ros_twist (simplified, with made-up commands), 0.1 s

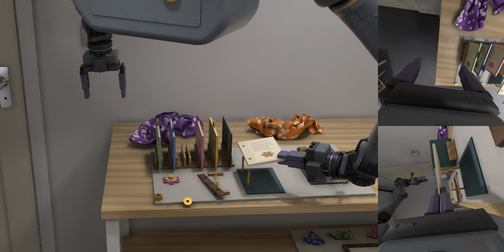R 393 -121 110, 7 99 -11, 8 -11 -99, 6. L 318 397 227, 7 -2 -100, 46 -89 5, 94. Base. Camera -886 -515 731, 82 43 -38, 47 -88 1

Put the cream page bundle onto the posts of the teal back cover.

right_twist: {linear: {x: -0.002, y: -0.003, z: -0.071}, angular: {x: 0.07, y: 0.08, z: 0.01}}
right_gripper: {position: 0.000}
left_twist: {linear: {x: 0.000, y: 0.000, z: 0.000}, angular: {x: 0.00, y: 0.00, z: 0.00}}
left_gripper: {position: 0.094}
cmd_vel: {linear: {x: 0.000, y: 0.000}, angular: {z: 0.00}}
